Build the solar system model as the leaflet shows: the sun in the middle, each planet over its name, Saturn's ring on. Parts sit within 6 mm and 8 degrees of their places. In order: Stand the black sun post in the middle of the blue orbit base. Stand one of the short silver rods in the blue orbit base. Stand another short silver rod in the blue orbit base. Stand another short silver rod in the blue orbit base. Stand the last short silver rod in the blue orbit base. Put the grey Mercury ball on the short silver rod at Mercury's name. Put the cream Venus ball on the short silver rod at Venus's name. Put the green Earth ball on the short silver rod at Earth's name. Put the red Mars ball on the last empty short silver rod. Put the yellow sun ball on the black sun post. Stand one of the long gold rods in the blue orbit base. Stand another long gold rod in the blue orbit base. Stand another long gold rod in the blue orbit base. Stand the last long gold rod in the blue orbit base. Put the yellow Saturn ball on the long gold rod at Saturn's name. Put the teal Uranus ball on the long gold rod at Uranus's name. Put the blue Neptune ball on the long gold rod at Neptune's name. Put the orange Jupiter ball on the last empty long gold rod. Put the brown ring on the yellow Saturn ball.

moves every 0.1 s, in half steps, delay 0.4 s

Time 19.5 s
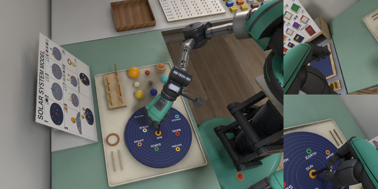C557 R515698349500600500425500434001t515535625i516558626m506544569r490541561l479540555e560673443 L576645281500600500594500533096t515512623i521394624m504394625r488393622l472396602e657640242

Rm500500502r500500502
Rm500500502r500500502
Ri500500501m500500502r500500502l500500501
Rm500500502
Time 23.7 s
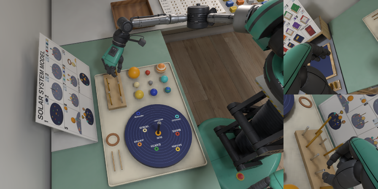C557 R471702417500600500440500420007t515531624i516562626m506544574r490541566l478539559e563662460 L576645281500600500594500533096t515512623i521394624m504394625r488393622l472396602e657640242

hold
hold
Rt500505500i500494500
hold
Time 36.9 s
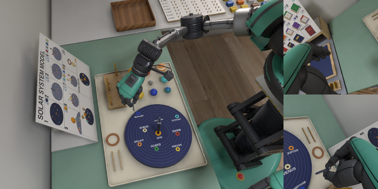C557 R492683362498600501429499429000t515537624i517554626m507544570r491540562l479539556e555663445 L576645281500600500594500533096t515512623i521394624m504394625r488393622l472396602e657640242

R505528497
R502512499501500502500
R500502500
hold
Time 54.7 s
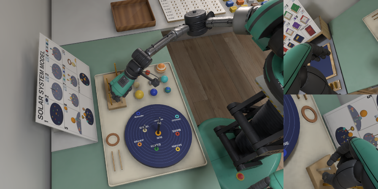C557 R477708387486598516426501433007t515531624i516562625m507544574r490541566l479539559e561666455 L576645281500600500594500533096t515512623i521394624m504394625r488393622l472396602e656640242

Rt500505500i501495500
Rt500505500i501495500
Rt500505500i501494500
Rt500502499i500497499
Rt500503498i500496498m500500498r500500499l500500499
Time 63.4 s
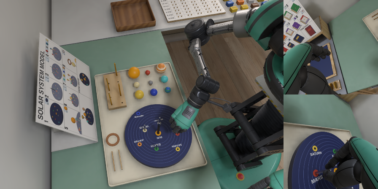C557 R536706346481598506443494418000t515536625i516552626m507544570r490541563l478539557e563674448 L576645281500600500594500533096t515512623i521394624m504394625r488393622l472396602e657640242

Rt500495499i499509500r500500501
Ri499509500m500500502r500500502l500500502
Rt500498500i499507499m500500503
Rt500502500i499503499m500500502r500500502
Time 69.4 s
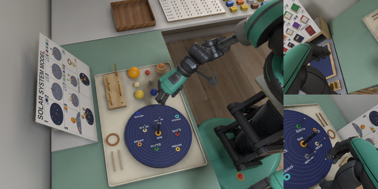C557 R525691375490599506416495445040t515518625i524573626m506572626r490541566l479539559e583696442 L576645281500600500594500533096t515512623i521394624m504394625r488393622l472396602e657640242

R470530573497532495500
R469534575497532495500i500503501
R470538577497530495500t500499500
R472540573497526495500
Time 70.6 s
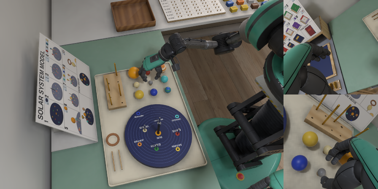C557 R510709414501600500400501495034t515522624i523571626m506571625r490540566l479539560e600698454 L576645281500600500594500533096t515512623i521394624m504394625r488393622l472396602e657640242

hold
R500504500
R501514502
R501524502
R501530502
R500528500t500505500i500494500m500495500
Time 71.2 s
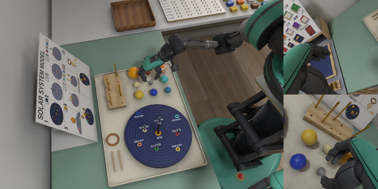C557 R510710414501600501400501495034t515522624i523571626m506571625r490540566l479539560e601698454 L576645281500600500594500533096t515512623i521394624m504394625r488393622l472396602e657640242

R500524500
R500516500t500505500i500494500m500495500
Rt500504500i500494500m500495500
Rt500504500i500494500m500495500
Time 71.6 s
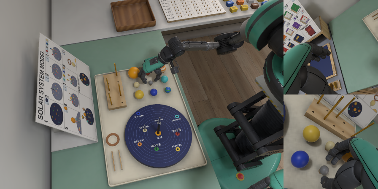C557 R510715415501600501400501495034t515522624i523571626m506571625r490540566l479539560e603698454 L576645281500600500594500533096t515512623i521394624m504394625r488393622l472396602e657640242

Rt500504500i500494500m500495500
Rt500501500m500495500
Rt500499500i500499499m500495500
Rt500503499i500497499m500499499
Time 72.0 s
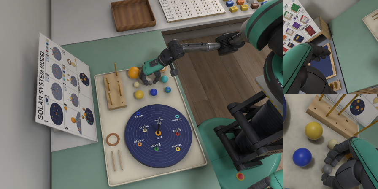C557 R510718415501600501400501495020t515529624i524563626m506564625r490540566l479539560e604699454 L576645281500600500594500533096t515512623i521394624m504394625r488393622l472396602e657640242

Rt501508498i499495498m500498498r500500498l500500498
R502492499i499496499m500500499r500500497l501500497
R500482500t501506499
R500474500m500499500r500500497l501500497
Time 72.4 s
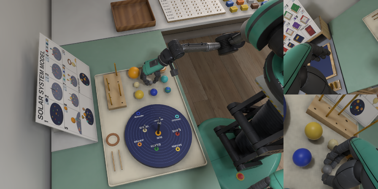C557 R510718415501600501400501495017t515528625i524561626m506559626r490540566l479539560e604699454 L576645281500600500594500533096t515512623i521394624m504394625r488393622l472396602e657640242

R501470497
R502462487500496500500i500496499r500501498l500501498
R504452472500494500500
R507448446500488500500
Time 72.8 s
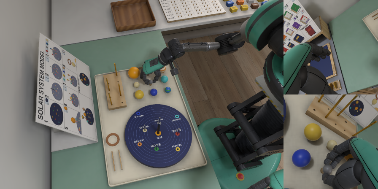C557 R510716415501600501400501495016t515530624i524560626m506560625r490540563l479539557e604699454 L576645281500600500594500533096t515512623i521394624m504394625r488393622l472396602e657640242

R511448423499480498500
R513454407501474497500m500498499r500501499
R514462400501470497500t501506499
R515470395500470500500l500500499
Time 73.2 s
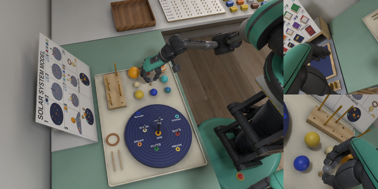C557 R511708411500600501400501493016t515530624i524560626m506560625r490541561l479540555e600698454 L576645281500600500594500533096t515512623i521394624m504394625r488393622l472396602e657640242

R516474392499468498500t501507498i499495499r499500499
R516480392499470498500
R513484396499472498500
R513490407500478500500
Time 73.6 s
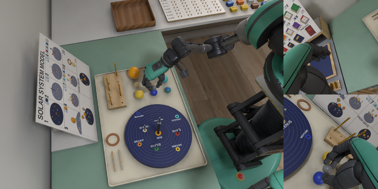C557 R513699392502600502403502475016t515530625i524560626m506560625r490542560l479540555e589697448 L576645281500600500594500533096t515512623i521394624m504394625r488393622l472396602e657640242

R511494423500484500500
R510500444500490500500
R506504464497494499500
R503504482
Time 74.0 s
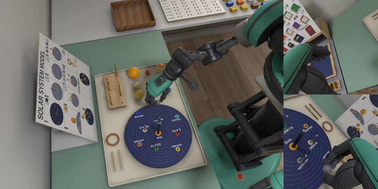C557 R516696371502600502410503456015t515530624i524560626m506560625r490541560l478540554e580696437 L576645281500600500594500533096t515512623i521394624m504394625r488393622l472396602e657640242

hold
hold
hold
R500510500
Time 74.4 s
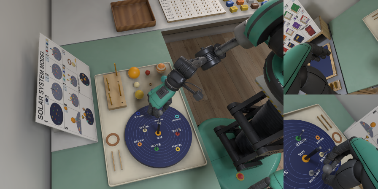C557 R517696360502600502413503450015t515530624i524560626m506560625r490541560l478540554e576695429 L576645281500600500594500533096t515512623i521394624m504394625r488393622l472396602e657640242

R500520500
R501524502
R501520502
R500516500
R500512500
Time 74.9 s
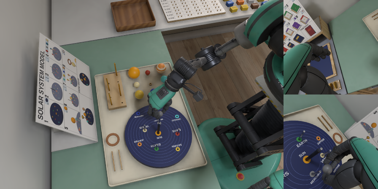C557 R517697360502600502413503450015t515530624i524560626m506560625r490541560l478540554e577695429 L576645281500600500594500533096t515512623i521394624m504394625r488393622l472396602e657640242

R500508500
R500508500
hold
Rt502506499r500500499
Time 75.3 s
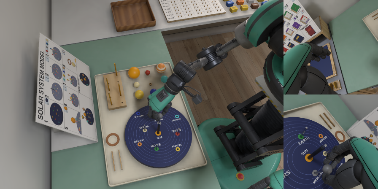C557 R517701360502600502413503450015t515530624i524560626m506560625r490541560l478540554e579696430 L576645281500600500594500533096t515512623i521394624m504394625r488393622l472396602e657640242

hold
hold
R501504502
R501510502
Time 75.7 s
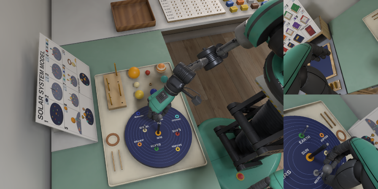C557 R517703360502600502413503450015t515530624i524560626m506560625r490541560l478540554e580697431 L576645281500600500594500533096t515512623i521394624m504394625r488393622l472396602e657640242

R500510500
Rt501505499i499496499
R500500500t500502500i500499500m500499500
Rt500499500i500501500m500501500
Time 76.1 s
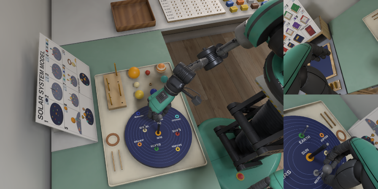C557 R517703360502600502413503450015t515530624i524560626m506560625r490541559l478540554e580697431 L576645281500600500594500533096t515512623i521394624m504394625r488393622l472396602e657640242

Rt500499500i500501500m500502500
Rt500498500i500502500m500503500
Rt500498500i500503500m500503500
Rt500495500i500507500m500506500r500500501l500500501
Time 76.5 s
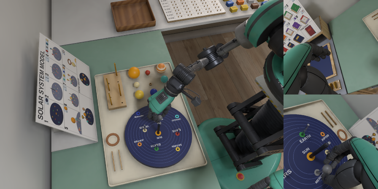C557 R517704360502600502413503450016t515529625i524560626m506560625r490541559l478540554e580697431 L576645281500600500594500533096t515512623i521394624m504394625r488393622l472396602e657640242

Rt500494500i499509499m500507500r500499503l500500502
Rt500497500m500506500r500498503l500500503
Ri499503499r500498503l500500503
Rr500499503
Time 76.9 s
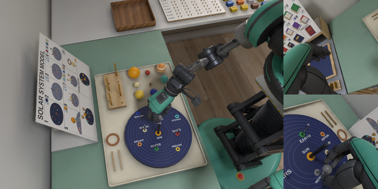C557 R517704360502600502413503450021t515527625i525562626m506563625r490541559l478540554e580697431 L576645281500600500594500533096t515512623i521394624m504394625r488393622l472396602e657640242

Rl501500502
hold
Rr500501502
Rl500499501
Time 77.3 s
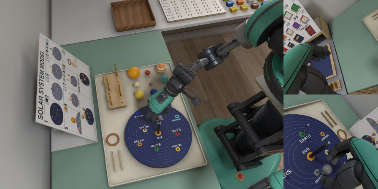C557 R517704360502600502413503450033t515523625i523570625m506570625r490539563l478540557e580697431 L576645281500600500594500533096t515512623i521394624m504394625r488393622l472396602e657640242

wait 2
R500484500t500496500i500504500m500504500
R499472503
R495468510
R490476522500498500500
R479482546500496500500
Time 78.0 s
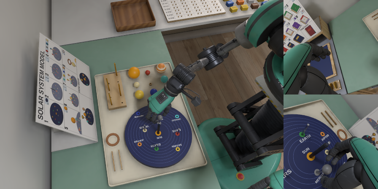C557 R517704360502600502413503450033t515523625i523570625m506570625r490540566l478539559e580697431 L576645281500600500594500533096t515512623i521394624m504394625r488393622l472396602e657640242

R468490567500494500500
R457496590500490500500
R453500602498488501500
R449504609498488501500
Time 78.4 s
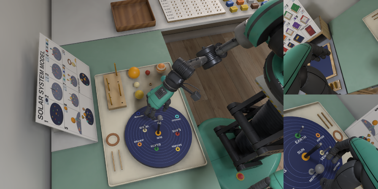C557 R516699363502600502414503449040t515519625i523574625m506574625r490540566l478539559e578696431 L576645280500600500594500533096t515512623i521394624m504394625r488393622l472396602e657640242

R449510609499488503500
R448516607501486502500
R451522603501486502500
R455528591498490501500
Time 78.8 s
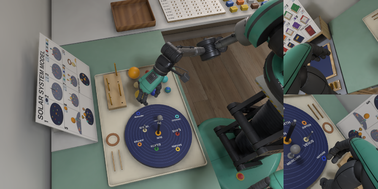C557 R508698381502600501417502444040t515519625i523574625m506574625r490540566l478539559e579694441 L576645281500600500594500533096t515512623i521394624m504394625r488393622l472396602e657640242

R466536575498494501500
R478536549500496500500
R490532525
R495518508
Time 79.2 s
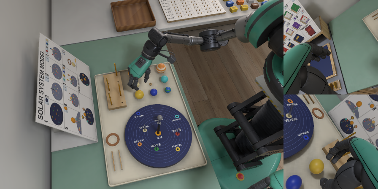C557 R498702402501600501423501436040t515519625i523574625m506574625r490540566l478539559e581690452 L576645281500600500594500533096t515512623i521394624m504394625r488393622l472396602e657640242

hold
R500500500
hold
hold
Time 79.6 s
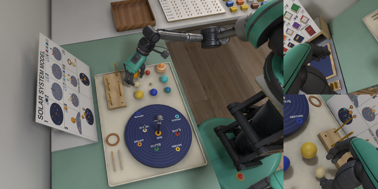C557 R494709411501600500425501434040t515519625i523574625m506574625r490540566l478539559e583689455 L576645281500600500594500533096t515512623i521394624m504394625r488393622l472396602e657640242

hold
R502510499
R502520499
R500530500
R500532500t500505500i500498500m500497500
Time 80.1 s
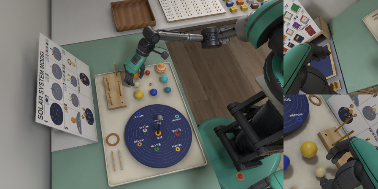C557 R494709411501600501424501434040t515519625i523574625m506574625r490540566l478539559e584689455 L576645281500600500594500533096t515512623i521394624m504394625r488393622l472396602e657640242

R500530500t500507500i500496500m500495500
R500522500t500507500i500496500m500495500e509510492
R500512500t500506500i500496500m500495500
Rt500505500i500496500m500495500
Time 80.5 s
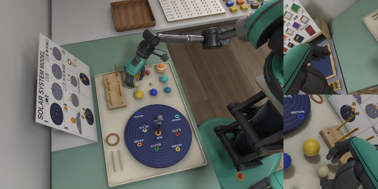C557 R494713411501600501424501434040t515519625i523574625m506574625r490540566l478539559e585690455 L576645281500600500594500533096t515512623i521394624m504394625r488393622l472396602e657640242

Rt500505500i500496500m500495500
Rt500500499i500496500m500495500
Ri500496500m500499500
R500500500i500496500
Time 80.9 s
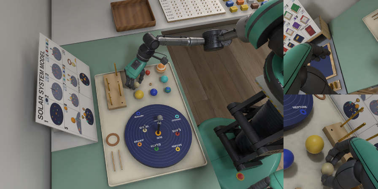C557 R494717411501600501424501434027t515527625i523569625m506568625r490540566l478539559e586692454 L576645281500600500594500533096t515512623i521394624m504394625r488393622l472396602e657640242

Ri500496500m500501500
R500494500t500504500i500500499m500497499
R500486500t501506499i500499499r500500498l501500498
R500476500r500500497
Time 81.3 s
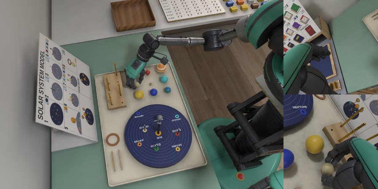C557 R494717411501600501424501434024t515526624i523565625m506565626r490540566l478539559e586692454 L576645281500600500594500533096t515512623i521394624m504394625r488393622l472396602e657640242

R500472500l501500497
R501462490t500504499m500497499r500500497
R503452475r500501498l500501498
R507446451500502500500r500501498
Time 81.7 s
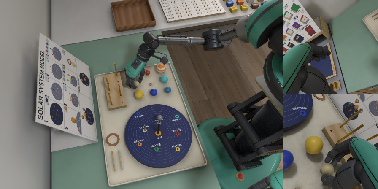C557 R494716411501600501424501434022t515527624i524564625m506564625r490540565l479539558e586692454 L576645281500600500594500533096t515512623i521394624m504394625r488393622l472396602e657640242

R512448424
R517452405500502500500
R517458393500504500500
R516466392
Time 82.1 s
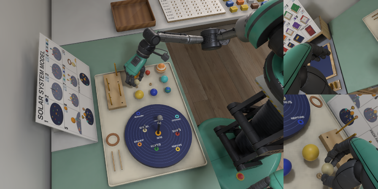C557 R494708408500600501424501435022t515527624i524564625m506564625r490540562l479540556e583690454 L576645281500600500594500533096t515512623i521394624m504394625r488393622l472396602e657640242

R516474389500504500500
R518478388500504500500
R517480386498504501500
R517486393498504501500
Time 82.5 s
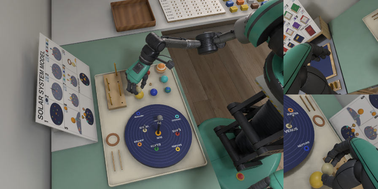C557 R497699389501600501423501436022t515527624i524564625m506564625r490541561l479540555e577690447 L576645281500600500594500533096t515512623i521394624m504394625r488393622l472396602e657640242

R515492406
R511496427
R507502451
R505504471
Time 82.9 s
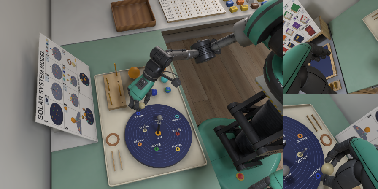C557 R500694366500600501421501438022t515527624i524564625m506564625r490541561l479540555e570689434 L576645281500600500594500533096t515512623i521394624m504394625r488393622l472396602e657640242

hold
hold
hold
R500512500
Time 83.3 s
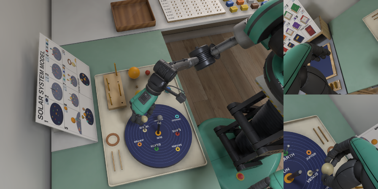C557 R502694353500600501421501439022t515527624i524564625m506564625r490541561l479540555e567688424 L576645280500600500594500533096t515512623i521394624m504394625r488393622l472396602e657640242

R500522500
R501528502
R501524502
R500520500
R500514500
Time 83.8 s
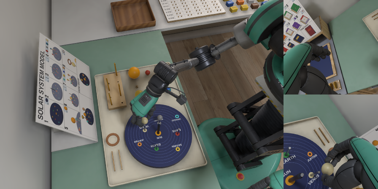C557 R502695352500600500421500439022t515527624i524564625m506564625r490541561l479540555e568688423 L576645281500600500594500533096t515512623i521394624m504394625r488393622l472396602e657640242

R500508500
R500508500
hold
hold
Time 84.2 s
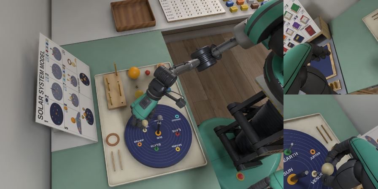C557 R502700352500600501421501439022t515527624i524564625m506564625r490541561l479540555e570690424 L576645281500600500594500533096t515512623i521394624m504394625r488393622l472396602e657640242

hold
R501504502
R501510502
R501510502
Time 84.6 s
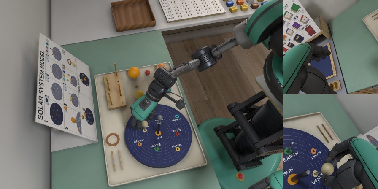C557 R502702352500600501421500439022t515527624i524564625m506564625r490541561l479540555e570691424 L576645281500600500594500533096t515512623i521394624m504394625r488393622l472396602e657640242

Rt499503499m500498499
R500500500t500501500i500499500m500499500
Rt500499500i500501500m500501500
Rt500499500i500502500m500502500
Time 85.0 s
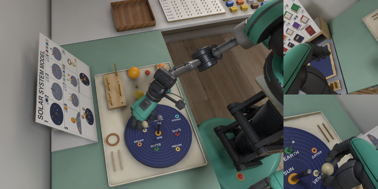C557 R502703352500600501421501439022t515527624i524564625m506564625r490541561l479540555e571691424 L576645281500600500594500533096t515512623i521394624m504394625r488393622l472396602e657640242

Rt500498500i500503500m500502500
Rt500497500i500503500m500503500
Rt500494500i500506500m500507500r500500501l500500501
Rt500496500m500507500r500500502l500500502
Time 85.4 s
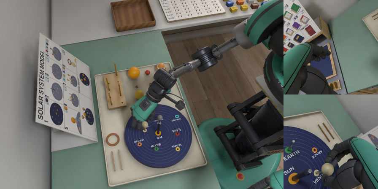C557 R502704352500600501421501439024t515526624i524565625m506565626r490541561l479540555e571691425 L576645281500600500594500533096t515512623i521394624m504394625r488393622l472396602e657640242

Rt500497500i500504500l500499503
Rr500500502
Rr500500502l501499502
Ri500501500r500500502
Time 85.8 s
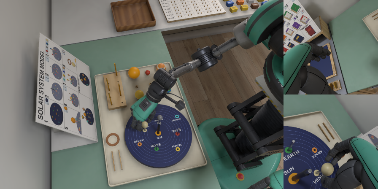C557 R502704352500600501421501439033t515522624i524570625m506570625r490541562l478540556e571691425 L576645281500600500594500533096t515512623i521394624m504394625r488393622l472396602e657640242

Rr500500502
Rl500500501
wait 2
R500486500t500498500i500502500m500502500
R501470502
R503460505
R507460512500498500500
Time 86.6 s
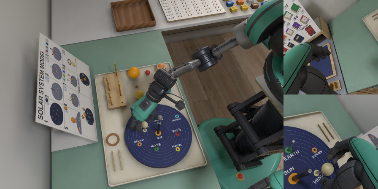C557 R502704352500600501421500439038t515520624i524573625m506573626r490541566l479539560e571691425 L576645281500600500594500533096t515512623i521394624m504394625r488393622l472396602e657640242

R516466530500496500500
R527474551500494500500
R541486574502490499500
R548494586502484499500e539518567
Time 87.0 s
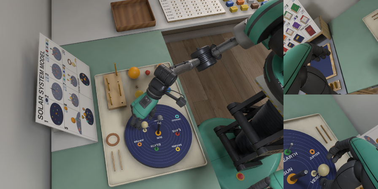C557 R502698353500600500421500439042t515519624i524575625m506575626r490541566l479539560e569690424 L576645281500600500594500533096t515512623i521394624m504394625r488393622l472396602e657640242

R552504595501482497500
R553510597499480498500
R554518598502480499500
R553522597502480499500
